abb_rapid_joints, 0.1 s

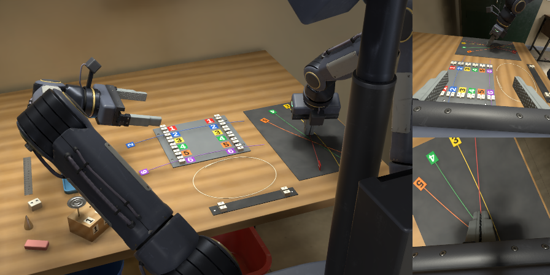R joints -15 26 -18 104 -35 33 42, 529 -262 16, 36 -13 -92, -33 -94 0, 1. L joints 22 44 17 68 40 82 71, 571 141 140, 0 -95 -31, -100 0 1, 110. Torso joints 328. Base. Camera -548 407 807, 79 -29 -55, -35 -94 -1
T_ROB_R: MoveAbsJ [-15.2,26.1,-18.3,103.7,-34.7,33.1,41.9], vmax, fine, tool0;
T_ROB_R: g_MoveTo 1.2;
T_ROB_L: MoveAbsJ [21.7,43.5,17.0,68.0,40.3,81.5,71.5], vmax, fine, tool0;
T_ROB_L: g_MoveTo 110.0;
Set_torso [328.4];
Set_base [0.0,0.0,0.0];

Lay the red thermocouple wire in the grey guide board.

T_ROB_R: MoveAbsJ [-15.3,25.9,-18.3,103.7,-34.6,33.3,41.8], vmax, fine, tool0;
T_ROB_R: g_MoveTo 5.0;
Set_base [0.1,0.0,0.0];
